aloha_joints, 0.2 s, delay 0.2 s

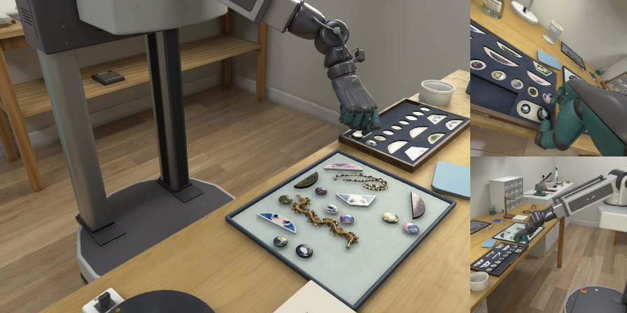R joints -30 65 36 -38 -43 68, 564 227 776, 0 1 -100, 97 -24 0, 14, tips 17 23 104, 17 72 106, 7 33 71, -8 29 66, -17 31 57. Torso joints 697. Base. Camera 989 -553 1234, -63 57 -53, 67 74 0
[-0.532, 1.130, 0.036, -0.661, -0.750, 1.187, 0.15, 0.017, 0.023, 0.104, 0.017, 0.072, 0.106, 0.007, 0.033, 0.071, -0.008, 0.029, 0.066, -0.017, 0.031, 0.057, 0.697, 0.000, 0.000, 0.000]

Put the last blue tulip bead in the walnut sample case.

[-0.413, 1.187, 0.027, -0.640, -0.806, 1.163, 0.15, 0.017, 0.024, 0.104, 0.017, 0.071, 0.106, 0.006, 0.036, 0.085, -0.008, 0.031, 0.076, -0.018, 0.031, 0.067, 0.697, 0.000, 0.000, 0.000]
